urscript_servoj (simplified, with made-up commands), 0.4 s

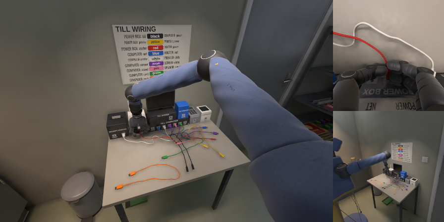R joints 102 16 -122 83 -60 8 72, 903 -55 833, 14 0 -99, 8 100 1, 1, tips 0 -14 159, 15 6 160, -15 13 161. Torso joints 662. Base. Head -17 32. Camera 144 -30 1499, 81 -25 -54, -29 -96 0
servoj([1.7879, 0.2878, -2.1298, 1.4531, -1.0432, 0.1320, 1.2589])
rq_move(254)
set_thumb([0.000, -0.014, 0.159])
set_index([0.015, 0.006, 0.160])
set_middle([-0.015, 0.013, 0.161])
set_torso([0.662])
set_base([0.000, 0.000, 0.0000])
set_head([-0.2960, 0.5608])

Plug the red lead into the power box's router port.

servoj([1.7815, 0.2768, -2.1309, 1.4143, -1.0431, 0.1435, 1.2374])
set_thumb([0.000, 0.001, 0.150])
set_index([0.015, -0.006, 0.154])
set_middle([-0.015, 0.000, 0.154])
set_base([0.000, 0.000, 0.0003])
